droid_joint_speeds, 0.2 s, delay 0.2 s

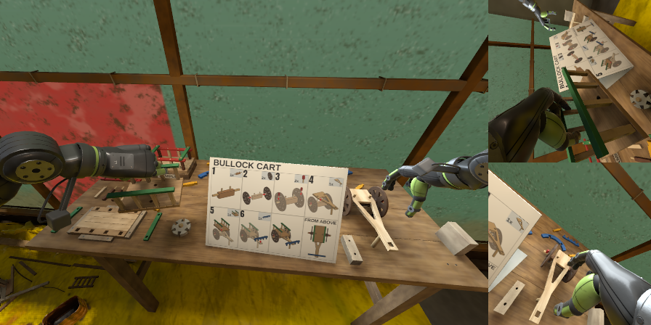R joints 56 75 -39 109 70 -77 28, 482 -388 215, 0 0 -100, 100 0 0, 80, tips 15 -1 124, 23 94 126, 6 94 125, -10 40 66, -22 39 59. L joints 51 83 -32 127 86 -53 -46, 456 289 278, 69 18 -71, -25 97 0, 27, tips 14 -18 124, 14 -75 125, 6 -45 62, -10 -43 56, -22 -41 51. Torso joints 394. Base. Camera 109 11 581, 81 7 -58, 8 -100 0

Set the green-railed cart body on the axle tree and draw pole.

[0.01, -0.01, 0.00, 0.00, -0.01, -0.01, 0.01, 0.16, 0.000, 0.000, 0.000, 0.000, 0.000, 0.000, 0.000, 0.000, 0.000, 0.000, 0.000, 0.000, 0.000, 0.000, 0.000, -0.01, 0.01, 0.00, -0.01, 0.01, 0.01, -0.01, 0.88, 0.000, 0.000, 0.000, 0.000, 0.000, 0.000, 0.000, 0.000, 0.000, 0.000, 0.000, 0.000, 0.000, 0.000, 0.000, 0.000, -0.021, -0.155, 0.00]
